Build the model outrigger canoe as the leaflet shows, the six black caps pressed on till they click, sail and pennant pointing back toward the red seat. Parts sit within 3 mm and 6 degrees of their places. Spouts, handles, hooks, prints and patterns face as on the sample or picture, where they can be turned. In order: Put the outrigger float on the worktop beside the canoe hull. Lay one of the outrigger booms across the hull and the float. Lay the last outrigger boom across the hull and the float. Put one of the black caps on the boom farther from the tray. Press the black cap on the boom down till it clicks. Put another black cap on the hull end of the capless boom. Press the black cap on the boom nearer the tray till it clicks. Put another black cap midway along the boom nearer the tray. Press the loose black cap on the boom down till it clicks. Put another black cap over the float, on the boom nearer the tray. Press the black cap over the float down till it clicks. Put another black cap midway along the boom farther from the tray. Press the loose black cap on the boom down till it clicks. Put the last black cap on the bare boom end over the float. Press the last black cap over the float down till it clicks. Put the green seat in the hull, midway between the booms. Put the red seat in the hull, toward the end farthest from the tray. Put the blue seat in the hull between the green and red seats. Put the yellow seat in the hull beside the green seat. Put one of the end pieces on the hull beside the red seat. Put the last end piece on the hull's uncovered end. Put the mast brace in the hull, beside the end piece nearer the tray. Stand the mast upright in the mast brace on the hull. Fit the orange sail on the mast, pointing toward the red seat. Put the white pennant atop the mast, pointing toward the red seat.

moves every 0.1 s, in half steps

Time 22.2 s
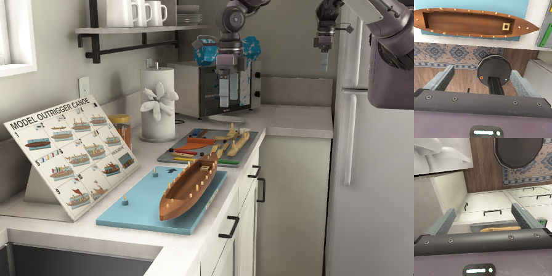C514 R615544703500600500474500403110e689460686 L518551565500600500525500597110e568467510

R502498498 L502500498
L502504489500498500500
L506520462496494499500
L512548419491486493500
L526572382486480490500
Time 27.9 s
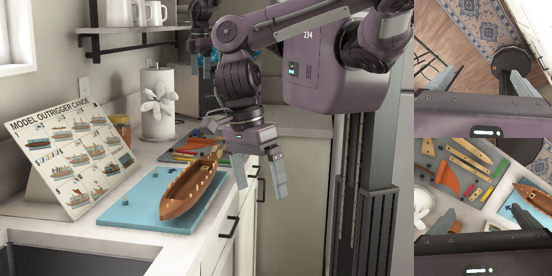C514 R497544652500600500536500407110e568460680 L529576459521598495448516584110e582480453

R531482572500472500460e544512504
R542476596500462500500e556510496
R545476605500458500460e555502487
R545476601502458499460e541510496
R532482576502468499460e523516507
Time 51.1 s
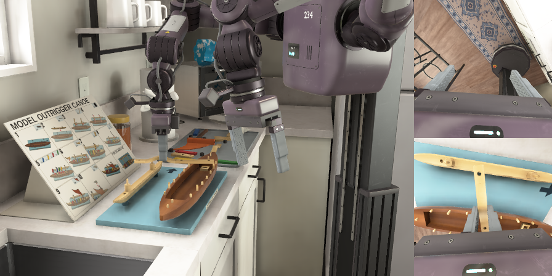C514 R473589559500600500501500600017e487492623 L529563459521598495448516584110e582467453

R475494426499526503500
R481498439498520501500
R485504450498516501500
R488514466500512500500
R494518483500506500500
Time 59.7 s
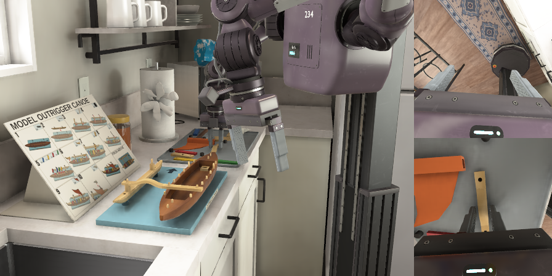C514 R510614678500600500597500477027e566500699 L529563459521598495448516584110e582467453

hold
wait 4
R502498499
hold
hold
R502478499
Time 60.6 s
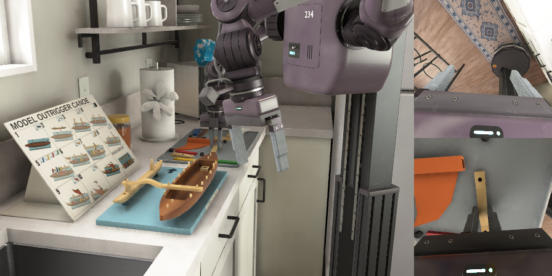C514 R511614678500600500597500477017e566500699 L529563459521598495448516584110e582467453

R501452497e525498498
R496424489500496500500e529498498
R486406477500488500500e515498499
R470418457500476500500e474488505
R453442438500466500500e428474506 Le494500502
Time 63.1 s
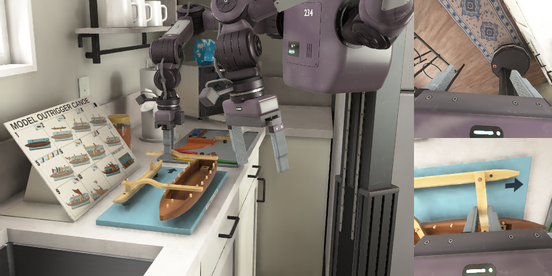C514 R475592584500600500524500597017e491496651 L529563459521598495448516584110e582466453

hold
hold
R501500502
hold
R503502501
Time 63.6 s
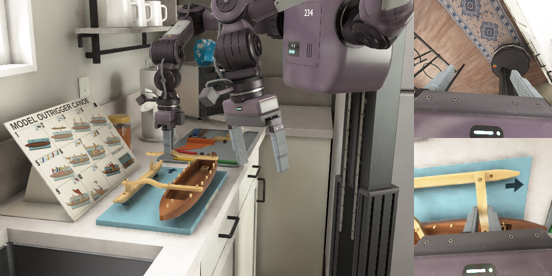C514 R475592584500600500524500597017e491496651 L529563459521598495448516584110e582466453

R503510503502498499500
R504516505
R503516503
R503516501
R503514501
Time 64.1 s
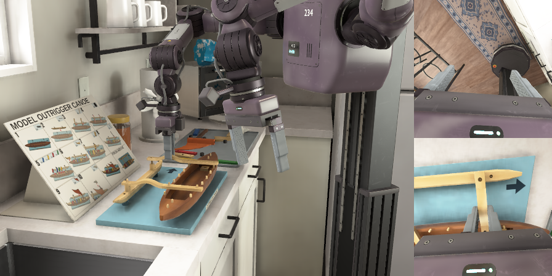C514 R475596584500600501523499597017e491498650 L529563459521598495448516584110e582466453

R503514503
R503516501
R503512501
R501504502
hold
hold
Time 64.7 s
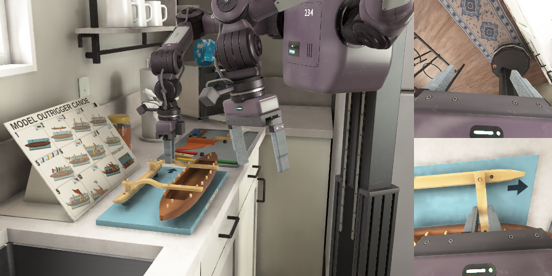C514 R475599584500600500523500597017e491499650 L529563459521598495448516584110e582466453

hold
R501502502500500500510
hold
hold
hold
hold
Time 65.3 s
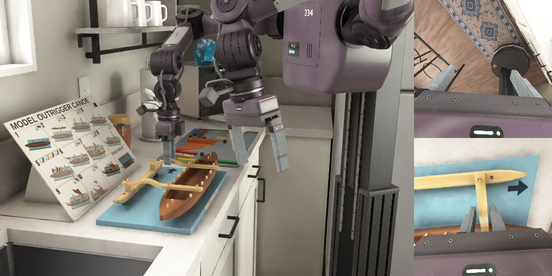C514 R475600584500600501523499597027e491500649 L529563459522598495448516584110e582466453

hold
hold
hold
hold
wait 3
R501498504
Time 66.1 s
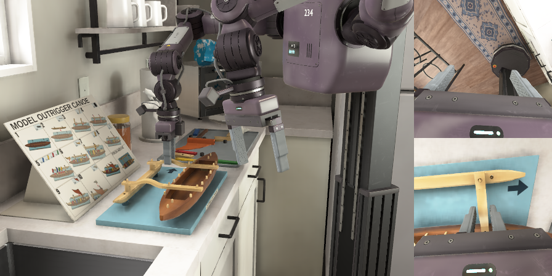C514 R475600584500600500523499597027e491500650 L529563459521598495448516584110e582466453

hold
hold
hold
R503480503
R505460507
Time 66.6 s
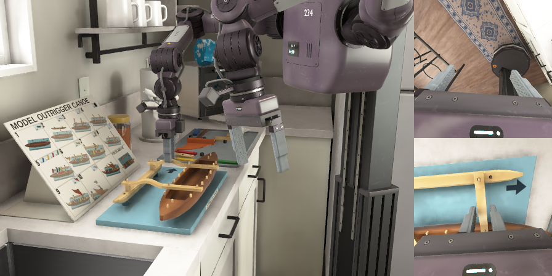C514 R475597585500600500523500597027e491499650 L529563459521598495448516584110e582466453

R508454523
R516464545
R525486572
R531508597500502500500
R534520611
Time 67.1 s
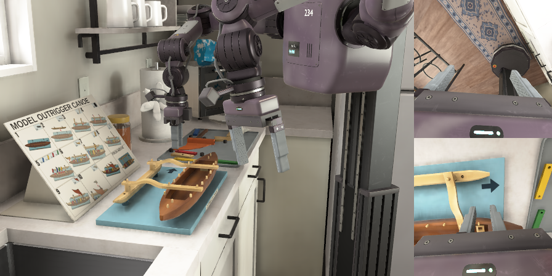C514 R480592603500600500524500597027e499496666 L529563459521598495448516584110e582466453

R536524617
R535524615
R537524612
R536522610
R535522608
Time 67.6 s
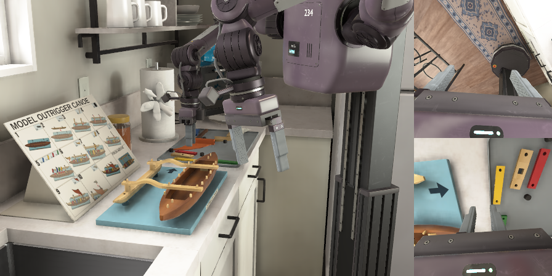C514 R490599634500600500524500597027e523499689 L529563459521598495448516584110e582466453

R533520603e594506546
R529518591500502500500e588508533
R524518576e569508523
R520518563
R517522549
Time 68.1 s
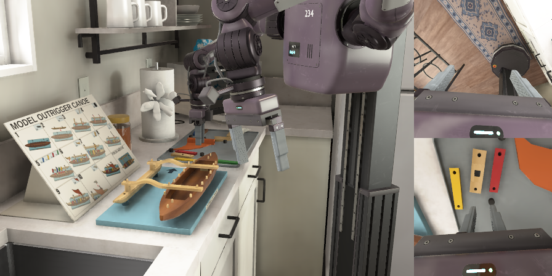C514 R496605657500600500525500597027e546501698 L529562459521598495448516584110e582467453

R514524535
R507522519
R505518507
R503508501
hold
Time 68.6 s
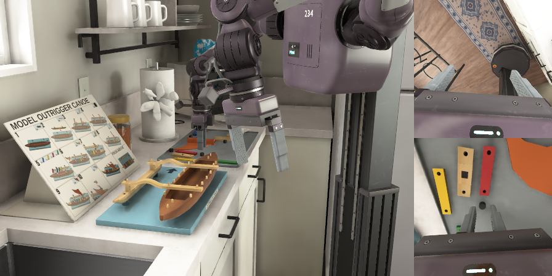C514 R498610660500600500525500597027e548500698 L529563459522598495448516584110e582467453

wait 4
R501498497
hold
hold
R504498499
hold
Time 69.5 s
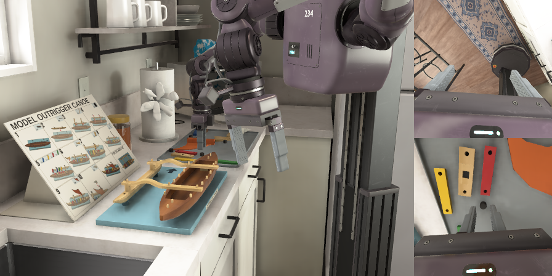C514 R498610660500600500525500597027e547500698 L529563459521598495448516584110e582467453

R502502499
R504514499
R504526499
R504528501
R504524501499500503500
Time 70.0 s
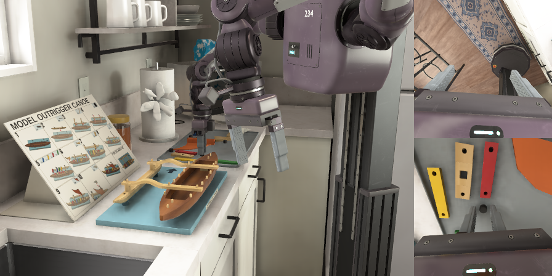C514 R498615660500600500525500597027e544500697 L529563459521598495448516584110e582467453

R502512499
R504502499
hold
R502498499500500500474
hold
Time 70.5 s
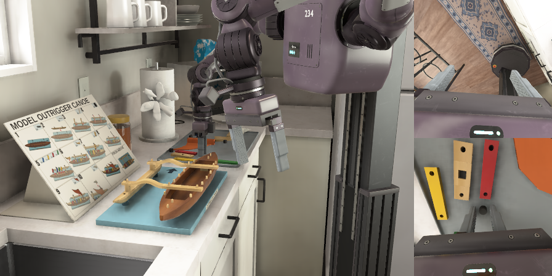C514 R498616660500600500525500597027e544500697 L529562459521598495448516584110e582467453

hold
hold
hold
hold
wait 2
R502476499
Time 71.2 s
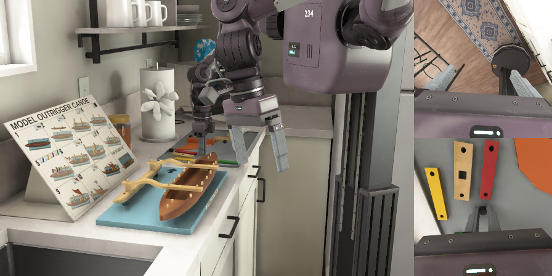C514 R498616660500600500525500597014e544500697 L529563459521598495448516584110e582467453

R501452496
R495432480
R488422460
R475442428
R467468399
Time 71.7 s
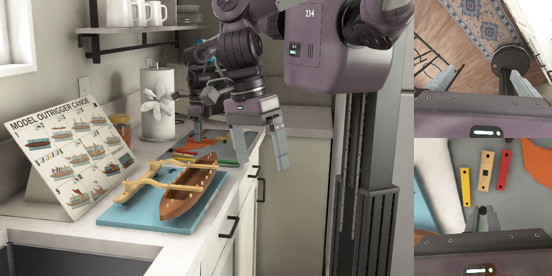C514 R494599648499600500525500597014e543500697 L529562459521598495448516584110e582467453

R472482381
R482486373
R492486372
R500486371
R504486372
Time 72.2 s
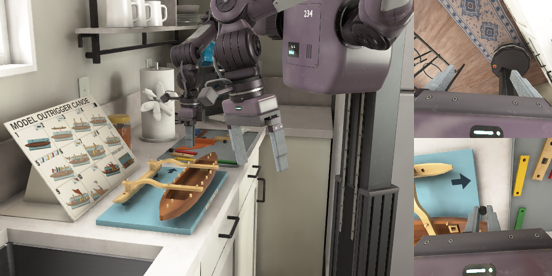C514 R489596613500600500525500597014e512499681 L529563459521598495448516584110e582467453

R507486373500498500500
R506486371e415498383
R508486370e427492375
R511486371e440480370
R515486372e457478369
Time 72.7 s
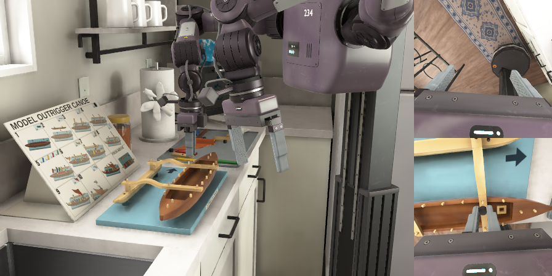C514 R491592577500600501524500597014e491497649 L529563459522598495448516584110e582466453

R516486374e471470366
R516486376e485476370
R516486382e498474378
R516488393e508480389
R512490407
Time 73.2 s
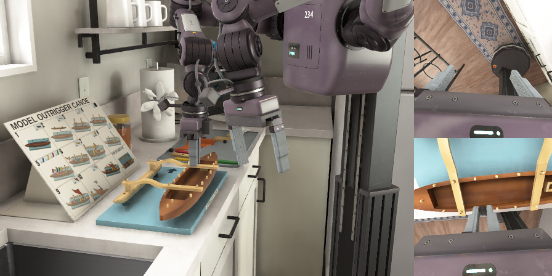C514 R495589544500600501524500597014e488491614 L529563458521598495448516584110e582467453

R511494422
R511502439
R508512457
R505518477
R502518495
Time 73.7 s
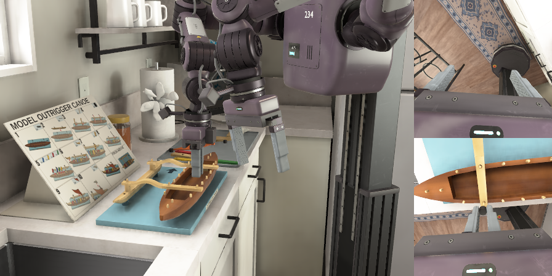C514 R497592531500600501524500597014e491493599 L529563459521598495448516584110e582467453

R501510502
hold
hold
hold
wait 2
R500498506
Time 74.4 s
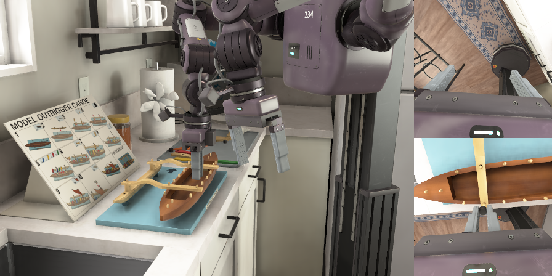C514 R497593531500600500524500597014e491494599 L529563459521598495448516584110e582467453

R501498508
hold
hold
hold
R503510501
R503518501499498498500
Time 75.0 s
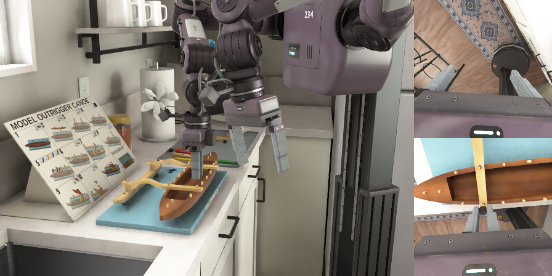C514 R497594531500600500524500597014e491495599 L529563459521598495448516584110e582467453

R501520504
R501518504
R501516504
R501514504
R503510501
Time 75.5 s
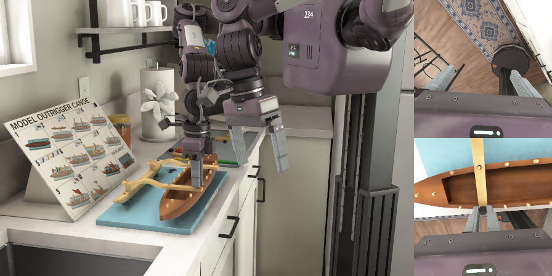C514 R497599531500600500523500597014e491498598 L529563459521598495448516584110e582467453

hold
hold
hold
R501502504500500500510
hold
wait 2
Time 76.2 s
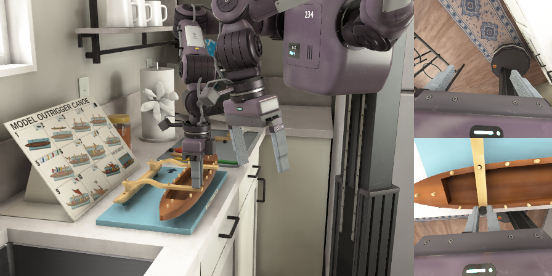C514 R497599531500600500523500597015e491498598 L529563459521598495448516584110e582467453

hold
hold
R503492503
R503486503
R501482502
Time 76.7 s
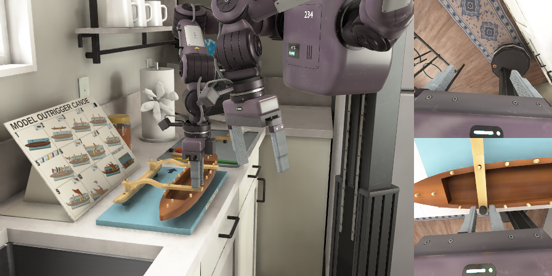C514 R497598531500600500523500597024e491498598 L529563459521598495448516584110e582467453

R501482502
R501486504
R501492504
hold
hold
R501498502500500500476
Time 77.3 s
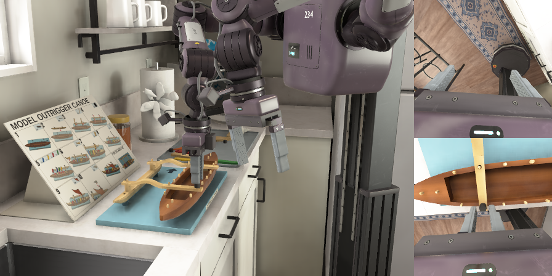C514 R497595531500600500523500597024e491496599 L529563459521598495448516584110e582467453

hold
hold
hold
R501500504
hold
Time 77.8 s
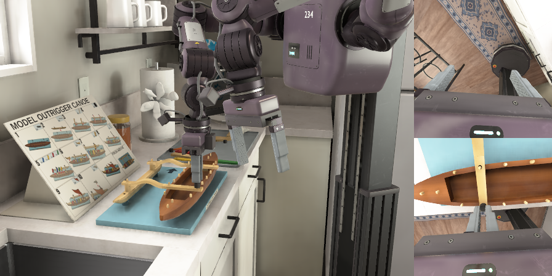C514 R497595531500600500523500597003e491496599 L529563459521598495448516584110e582467453

hold
hold
R503504503
R503514503
R501522502
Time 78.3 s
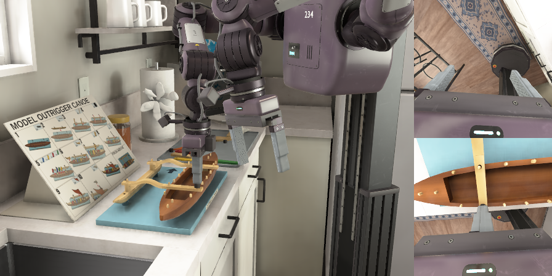C514 R497597531500600500523500597000e491497599 L529563459521598495448516584110e582467453

R501530504
R501534504
R501534504
R501534504
hold
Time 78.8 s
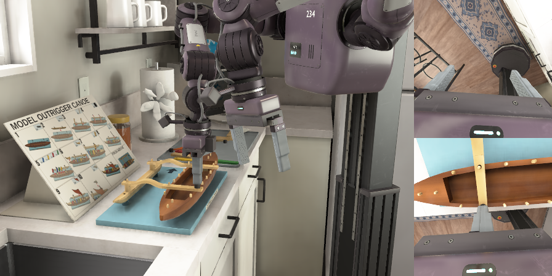C514 R497597531500600500523500597000e491497598 L529563459521598495448516584110e582467453

hold
R501512504500500500525
R502490506e498488505
R501468515e492474520
R501454534e489470536
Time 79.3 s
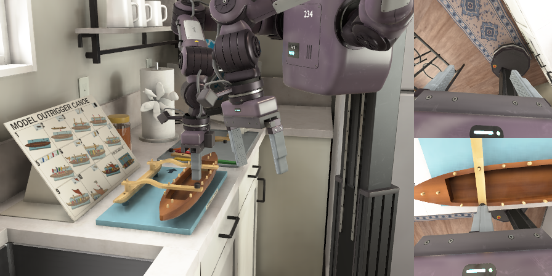C514 R496593533500600500523500597000e491495600 L528563458522598495448516584110e582467453

R497470571e481478568
R491492603e480490589
R485504622e484494607
R482508627e492494613
R485508628e503494618
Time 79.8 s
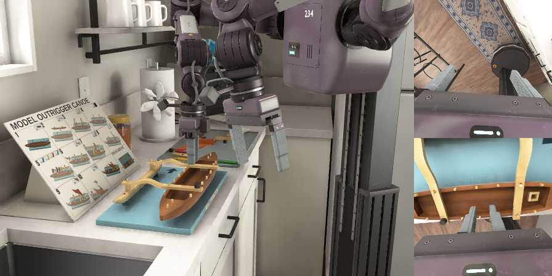C514 R492592562500600500523500597025e487491626 L529562459521598495448516584110e582467453

R489508627e514496620
R494508629e525498622
R496506630500502500500e539498618
R499506632
R499508632
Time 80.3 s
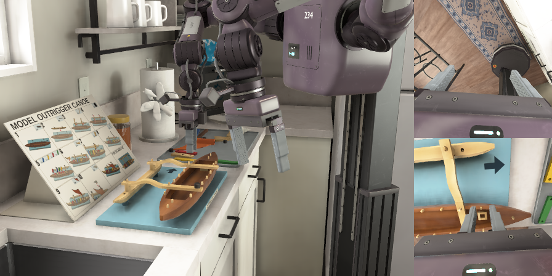C514 R491594598500600499524501597025e496490660 L529563459521598495448516584110e583467453

R502508628
R505508630
R509506630
R515508628
R519508629e623534568
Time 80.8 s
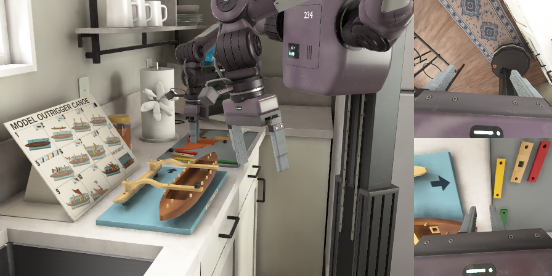C514 R493596633500600499524501597025e525498690 L529562459521598495448516584110e582467453

R523508628e622524553
R527508626e616508536
R531508627
R536506623
R542508621
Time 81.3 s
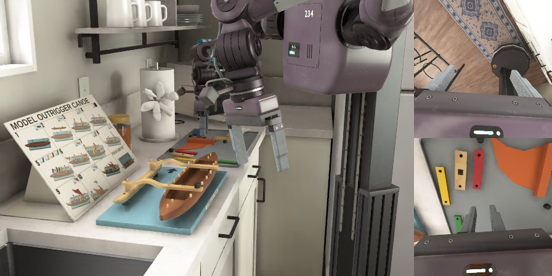C514 R501598668500600499524501597025e559501699 L529562459521598495448516584110e582467453

R549508618e588496497
R552506613e580500492
R555506604
R553508594
R549512580
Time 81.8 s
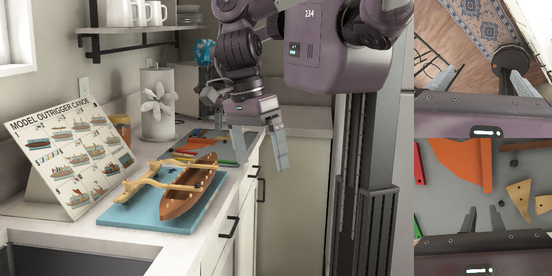C514 R515601698500600499524501597025e580499697 L529562459521598495448516584110e582467453

R541518564e527498493 Le498500501
R531528542502502499500e511510496
R519536523
R510532511
R503522503
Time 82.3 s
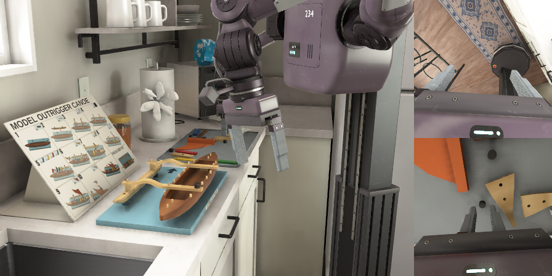C514 R520609707500600500525500597025e582500697 L529562459522598495448516584110e582467453

hold
R501500497
hold
hold
hold
hold
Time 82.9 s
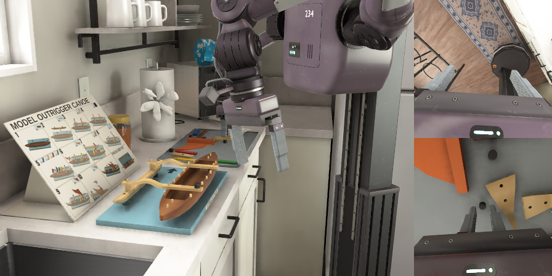C514 R520610706500600500525500597025e582500697 L529562459521598495448516584110e582467453

R502500495
hold
hold
hold
R504512499
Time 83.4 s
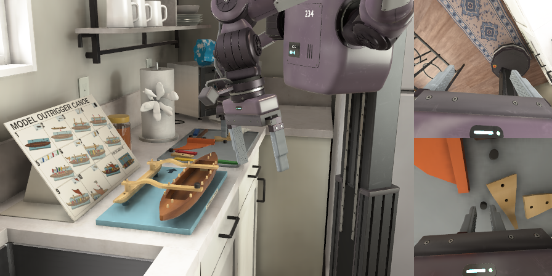C514 R520610706500600500525500597025e582500697 L529562459521598495448516584110e582467453

R504526499499500503500
R504526499
R504520499
R502510499
hold
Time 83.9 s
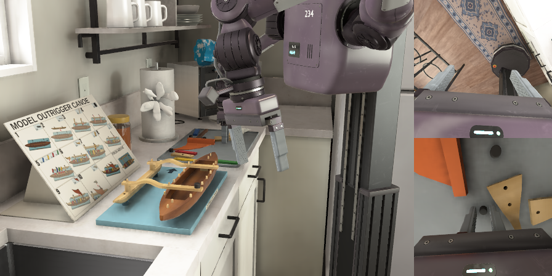C514 R521616706499600500525501597025e580501697 L529562459521598495448516584110e582467453

hold
R504498499500500500475
hold
hold
hold
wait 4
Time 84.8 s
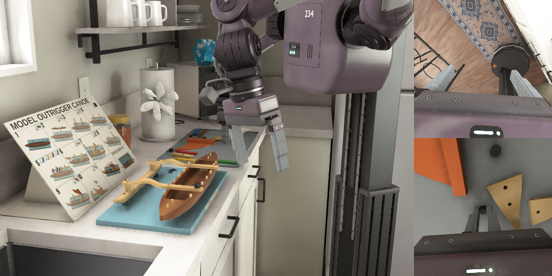C514 R521616706499600499525501597014e580501697 L529563459521598495448516584110e582467453

R501480497e506502498
R497462492e516492497
R486460473e502496499
R476468449
R459474423
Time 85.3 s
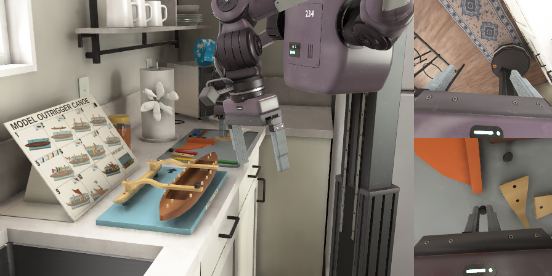C514 R516608698499600500525501597014e581501697 L529562459521598495448516584110e582467453

R450478403e455510509
R448480393e437514509
R450480390e429510510
R455480389500498500500e417510505
R459478387e401492502
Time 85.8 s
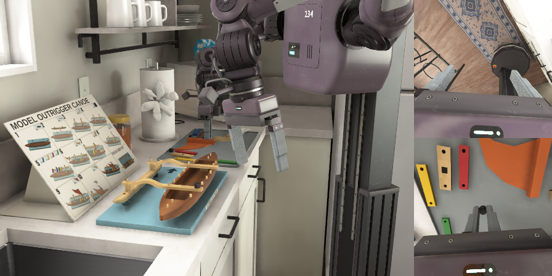C514 R503603671500600500524500597014e564503699 L529563459522598495448516584110e582467453

R463478386
R468480382
R472480383
R479478383
R486478380
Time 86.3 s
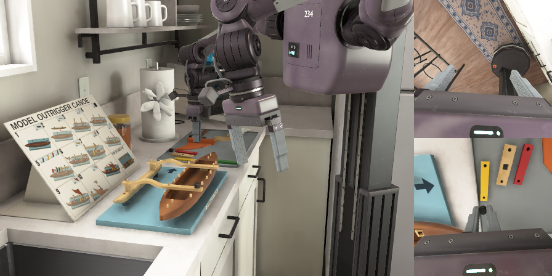C514 R493597636500600500524500597014e534500694 L529563459522598495448516584110e582467453

R494478379
R504480378e387482425 Le494500502
R513480379e391478411
R519478383e406482405
R529480386e416490398
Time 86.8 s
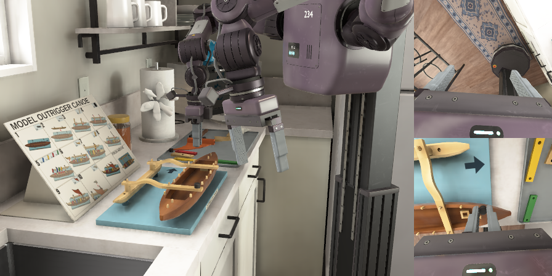C514 R496592602499600500524500597014e504495673 L529563459522598495448516584110e582467453

R536482397e432492401 Le494502500
R540486408e447492406
R542488424
R537490436e470492426
R530504454e479494433
